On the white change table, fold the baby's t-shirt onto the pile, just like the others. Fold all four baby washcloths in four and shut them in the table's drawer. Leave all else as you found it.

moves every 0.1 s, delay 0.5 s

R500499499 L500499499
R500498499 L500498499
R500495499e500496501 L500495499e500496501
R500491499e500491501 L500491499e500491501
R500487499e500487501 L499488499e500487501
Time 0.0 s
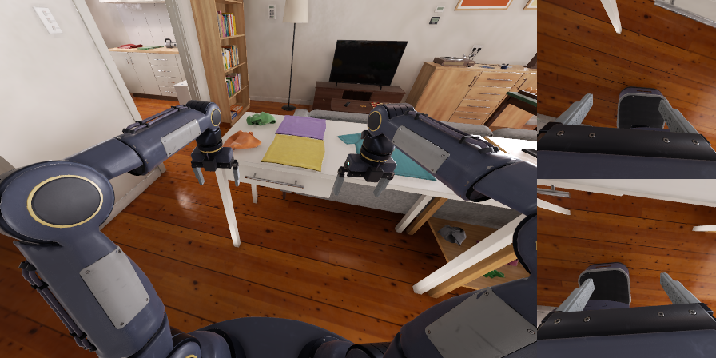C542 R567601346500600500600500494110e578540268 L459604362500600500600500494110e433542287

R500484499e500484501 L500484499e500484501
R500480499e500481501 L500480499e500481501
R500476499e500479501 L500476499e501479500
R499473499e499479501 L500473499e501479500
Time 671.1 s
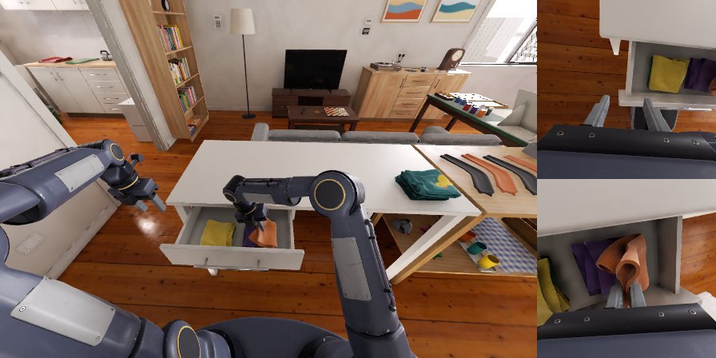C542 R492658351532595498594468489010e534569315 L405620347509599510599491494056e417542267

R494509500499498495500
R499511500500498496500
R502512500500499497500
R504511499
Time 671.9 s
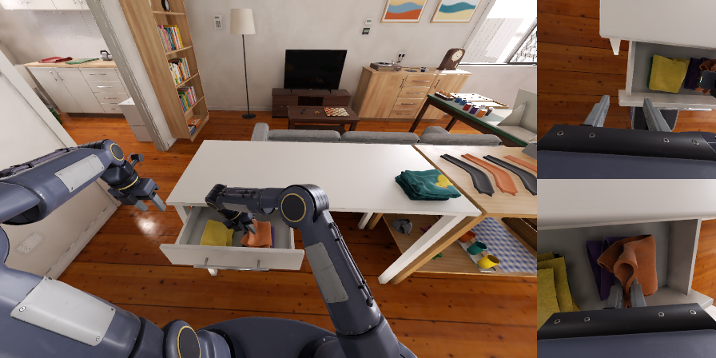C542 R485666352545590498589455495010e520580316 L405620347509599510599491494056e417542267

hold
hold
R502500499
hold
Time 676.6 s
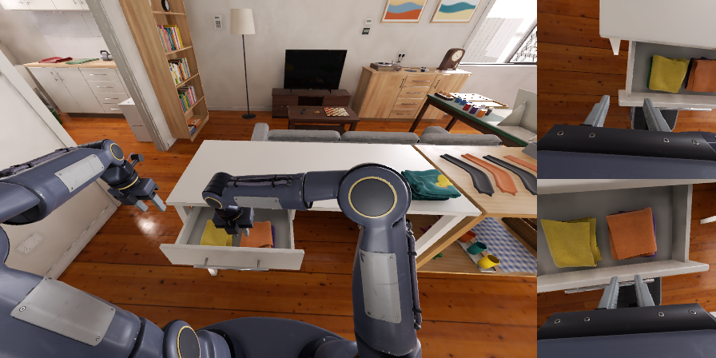C542 R477636329509599511599492494026e542551299 L405620347509599510599491494056e417542267

R494528478500500502500
R496530485501500502500
R498531491
R498535496
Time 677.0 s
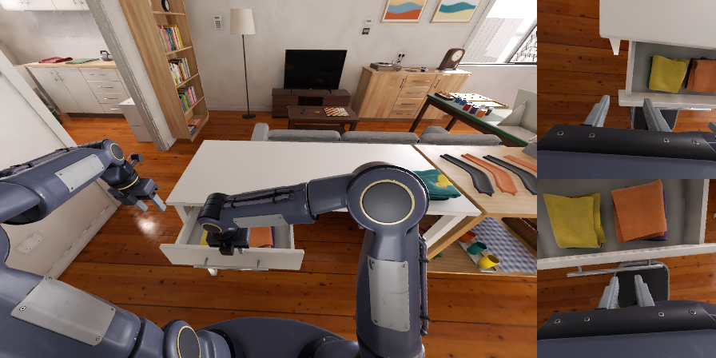C542 R473641317503599513600498494026e541549296 L405620347509599510599491494056e417542267

R499539499
R500536501e483516513
R501530503
R501518507501500501500
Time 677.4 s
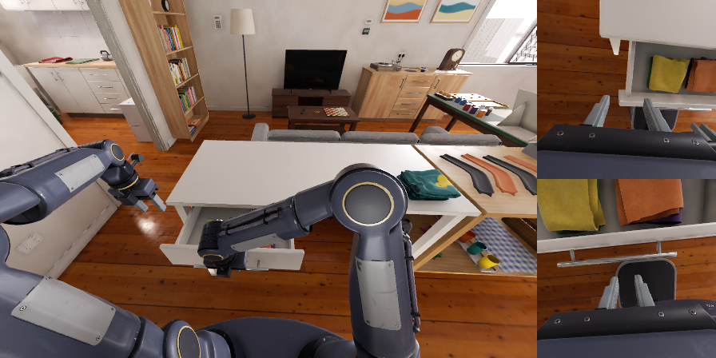C542 R471657310501599514600500494026e534552298 L405620347509599510599491494056e417542267

R501506508502500501500
R501500506502500500500
hold
hold
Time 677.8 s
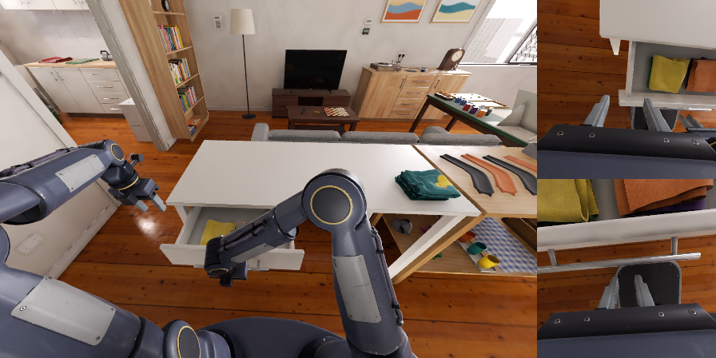C542 R471671311501599514600500494026e527558303 L405620347509599510599491494056e417542267

hold
hold
R501499504501500500500
R501499509503500500500
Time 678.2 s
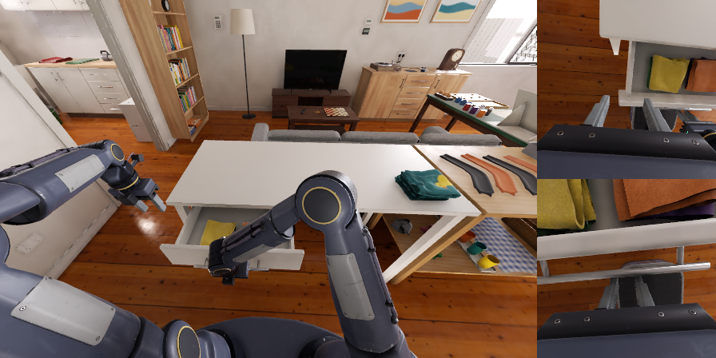C542 R471672314501599516600500494026e526559303 L405620347509599510599491494056e417542267

R502500514504500500500
R502500519506500500500
R502501522506500500500
R502501520506500500500
R502500520506500500500
R502500520506500499500
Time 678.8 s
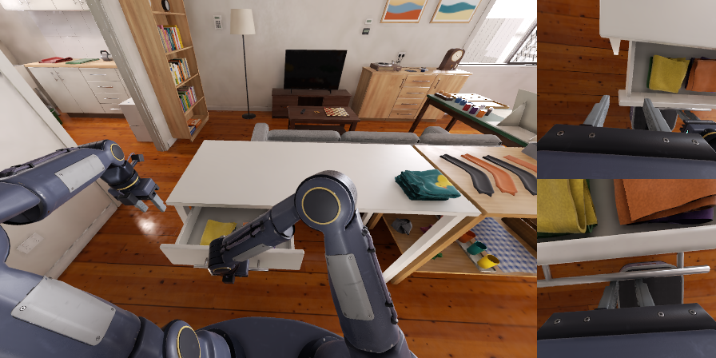C542 R471672316501598518600500494026e525559303 L405620347509599510599491494056e417542267

R502500519506500500500e497503502
R502500519506500500500e498503502
R502500519506501500500
R502500519506501500500
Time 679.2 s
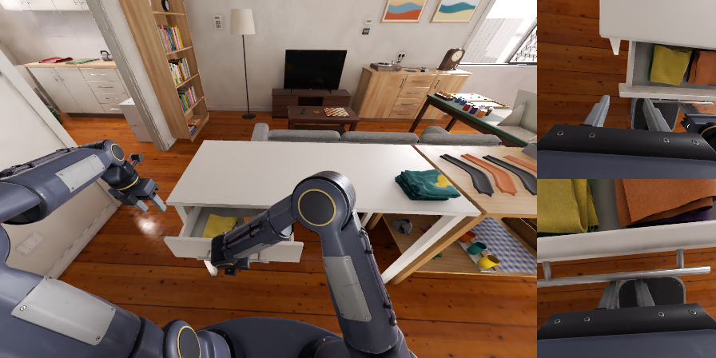C542 R471673325501596527600500495026e524559302 L405620347509599510599491494056e417542267

R502500520506500500500
R502500520506500500500
R502499519506500499500
R501499519506500499500
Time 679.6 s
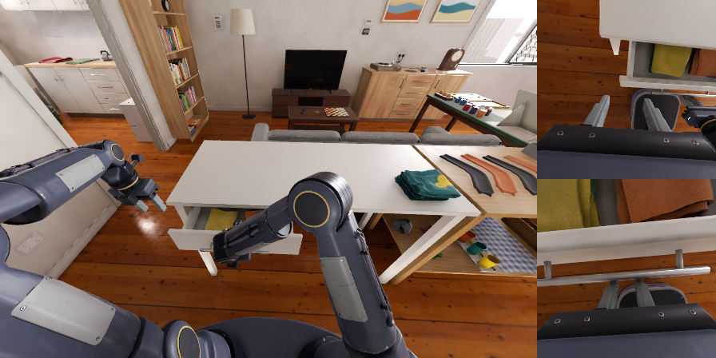C542 R472673334502594535600500495026e522560302 L405620347509599510599491494056e417542267

R501499519506500500500
R502500519506500500500
R502500519506500500500
R502500519505500500500
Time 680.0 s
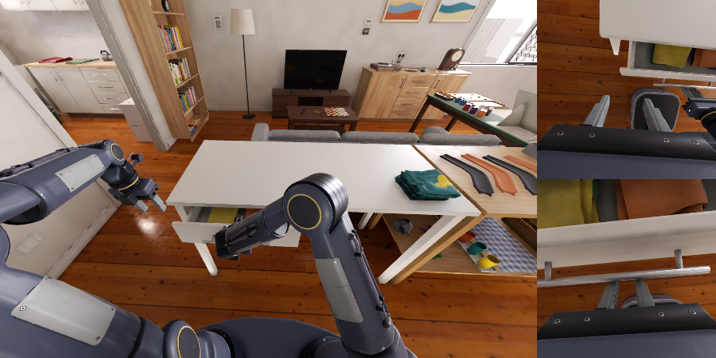C542 R472673342502590543600500495026e520561302 L405620347509599510599491494056e417542267

R502499519505500500500
R502499519505500500500
R502499518505500500500
R502499518504500500500
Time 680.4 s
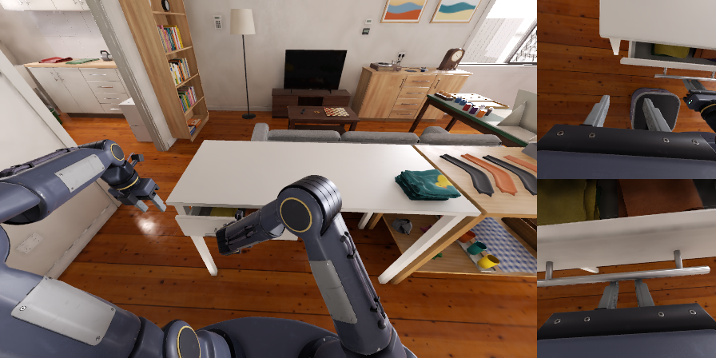C542 R473673351503586551600500495026e517563302 L405620347509599510599491494056e417542267

R501499515504500500500
R501499512e499505504
R501499505502500500500e501503504
Re501502502
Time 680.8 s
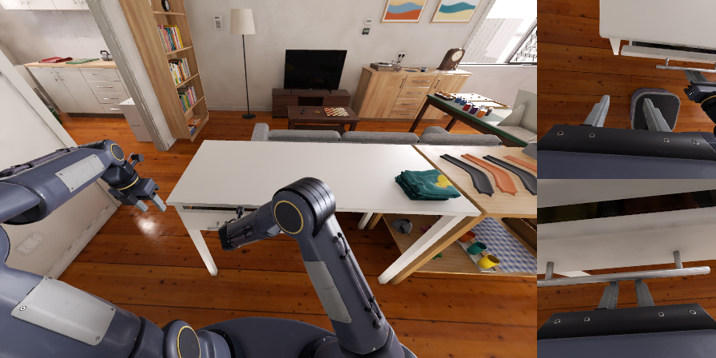C542 R473673361503581558600500495026e515565303 L405620347509599510599491494056e417542267

hold
hold
hold
R501499502
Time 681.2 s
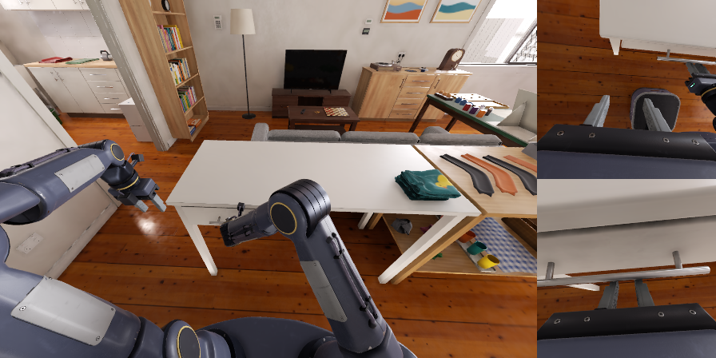C542 R473674365503579561600500495026e515567305 L405620347509599510599491494056e417542267

R501499504
R501499506
R501499506
R501499506
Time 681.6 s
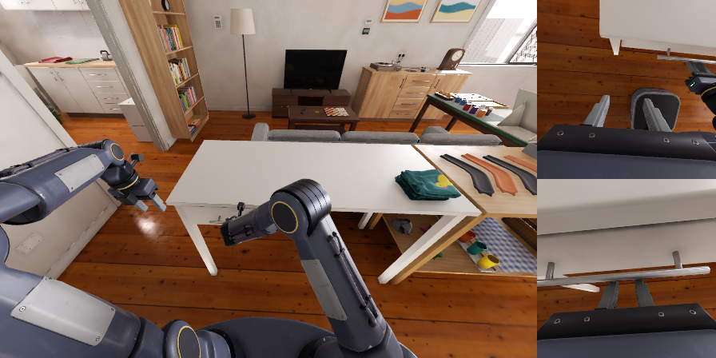C542 R473673366503579562600500495026e515567304 L405620347509599510599491494056e417542267

R501499505
R501499505
R501499505
R501499504
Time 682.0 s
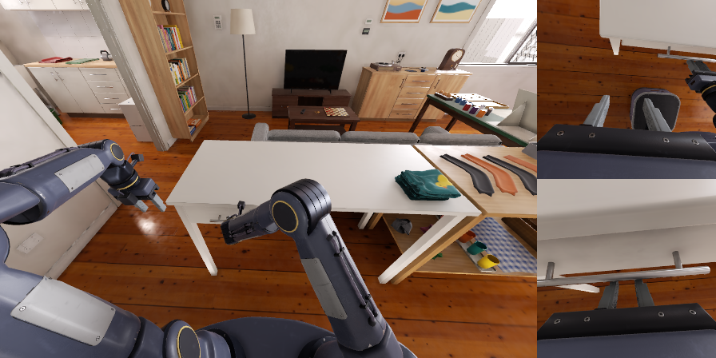C542 R474673368503579562600500495026e515567306 L405620347509599510599491494056e417542267

R501499503
R501499503
R501499503
R501499502
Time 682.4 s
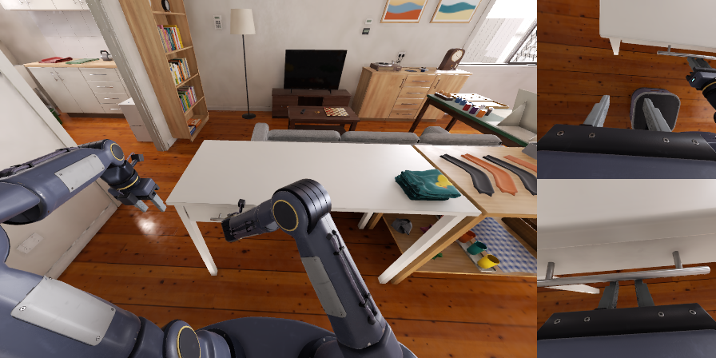C542 R474673370503579562600500495026e516568306 L405620347509599510599491494056e417542267

R501499501
R500499501
R500499501
R501499501
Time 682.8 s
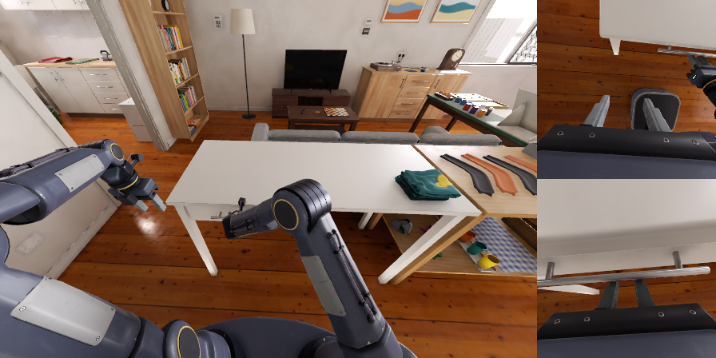C542 R474673372503579562600500495026e516569307 L405620347509599510599491494056e417542267

R501499502
hold
R501499502
R501499503
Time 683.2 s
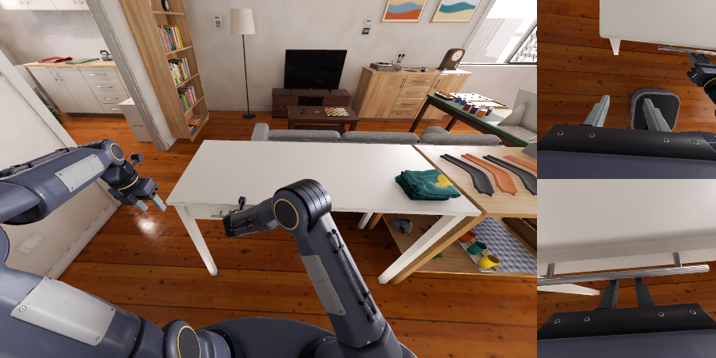C542 R474673373503579562600500495026e516569308 L405620347509599510599491494056e417542267

R501499503
R501499504
R501499505
R501499499500500500500
hold
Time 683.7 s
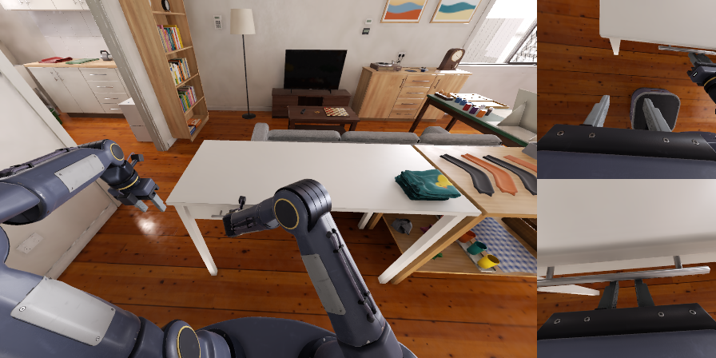C542 R474673373503579561600500495026e517570308 L405620347509599510599491494056e417542267

hold
hold
hold
hold
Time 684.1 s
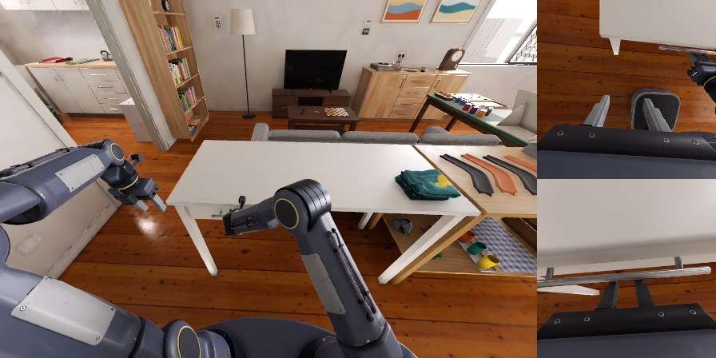C542 R474674374503579561600500495026e517570308 L405620347509599510599491494056e417542267

R501493491
R501486481499501500505
R501480472497501501500
R503476468496500501510
R507474468494500500500
R512474468492500500513
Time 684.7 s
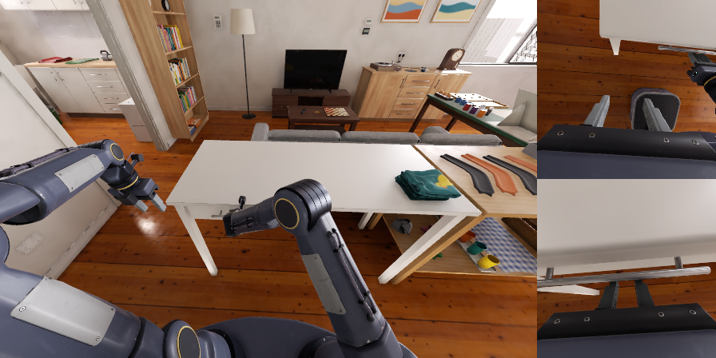C542 R474673372503579561600500495026e517568307 L405620347509599510599491494056e417542267

R519474469490501500500
R525473470490501500505
R529474472490500501500
R532475473490500501504
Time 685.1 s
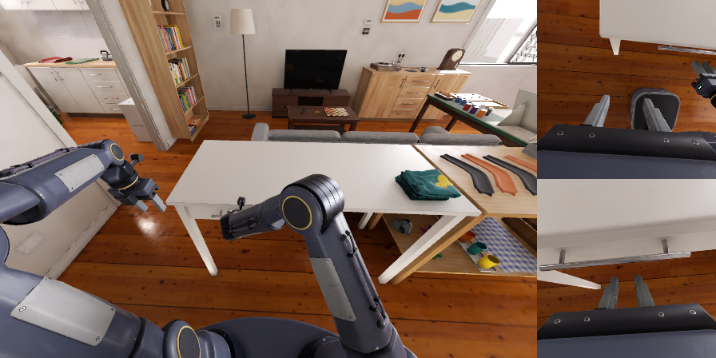C542 R475663359503583556600500494036e523559301 L405620347509599510599491494056e417542267

R532478476491500500500
R532480479492500500503
R532482481493500501500
R533483483494500501503
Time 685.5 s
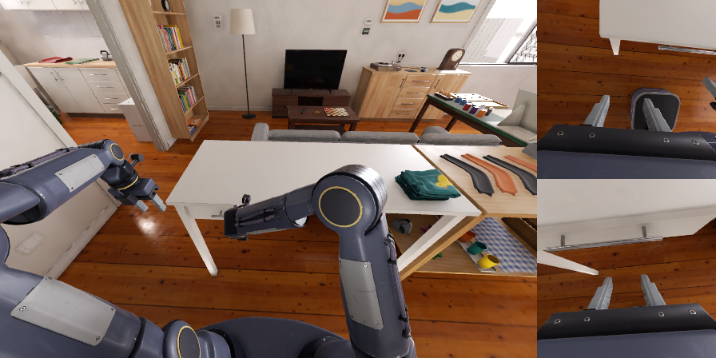C542 R483653348503589546600500494046e539549295 L405620347509599510599491494056e417542267

R534484484495500501500
R535485484496500501503
R536485484496500501500
R539485485496500501503
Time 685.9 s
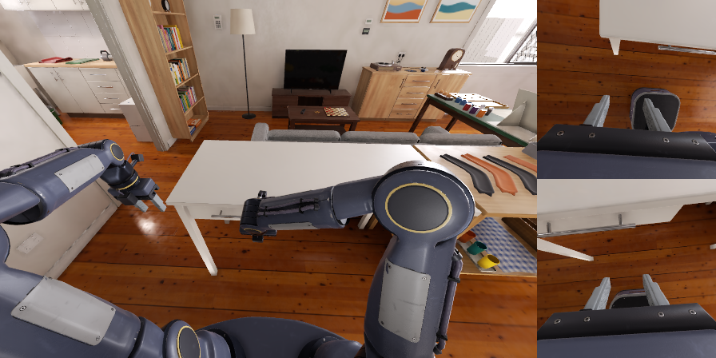C542 R496643338501594535600501494053e555543287 L405620347509599510599491494056e417542267

R539487486496500501500
R541488487496500500503
R543489487495500500500
R543490489495500501503
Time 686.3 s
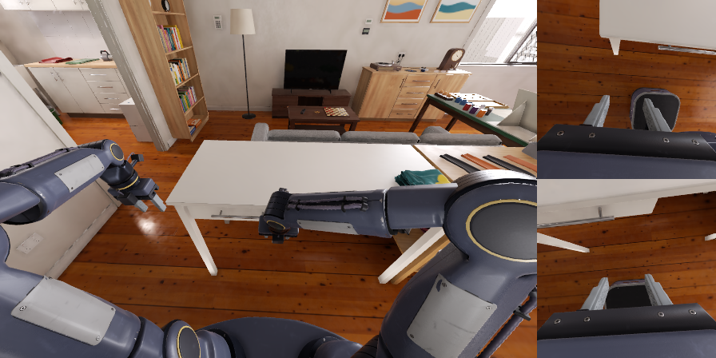C542 R513635330499596527600503494059e569540274 L404620347509599510599491494056e417542267

R545491490496500501500
R544493492496500501500
R538495494497500501500
R529497497498500500500
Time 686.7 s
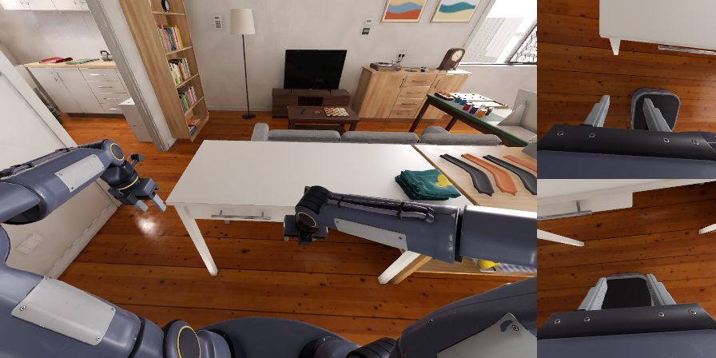C542 R528631325498597522600503494065e578539258 L404620347509599510599491494056e417542267

R517498498
hold
R500499499500500500500
hold
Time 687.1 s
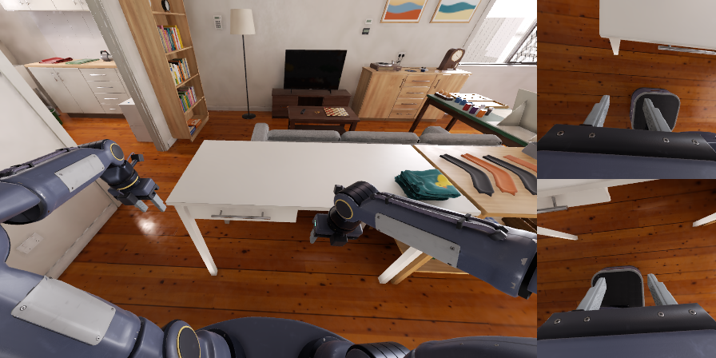C542 R549627321495599516600506494068e580539246 L404620347509599510599491494056e417542268

hold
hold
hold
hold
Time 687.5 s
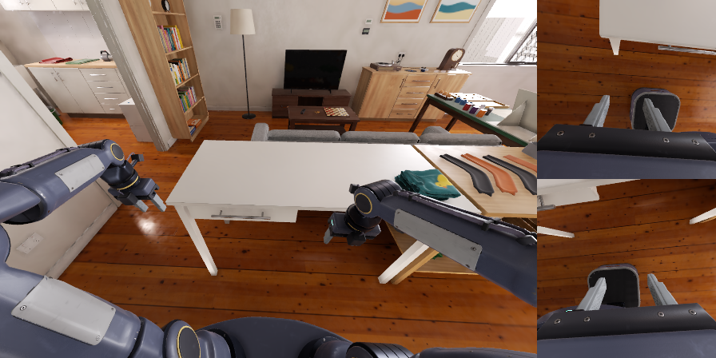C542 R553627321495599515600505494068e580539244 L404620347509599510599491494056e417542268

R500500499
hold
hold
hold
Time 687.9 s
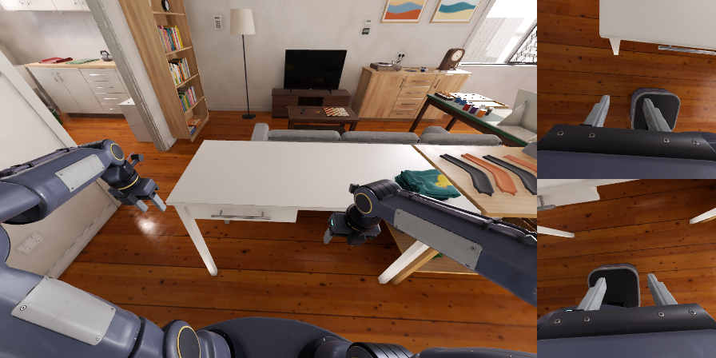C542 R553627321495599515600505494068e580539244 L404620347509599510599491494056e417542268

hold
hold
hold
hold
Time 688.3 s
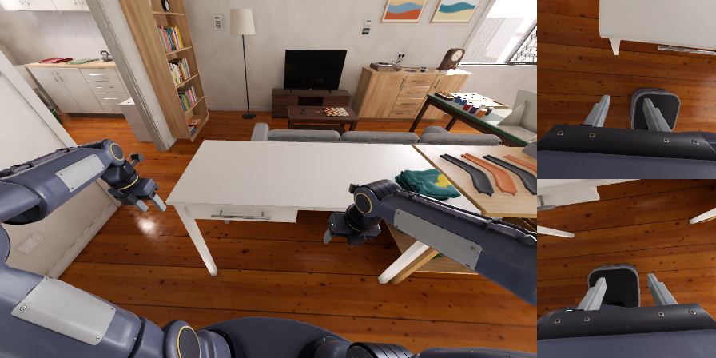C542 R553627321495599515600505494068e580539244 L404620347509599510599491494056e417542268

done
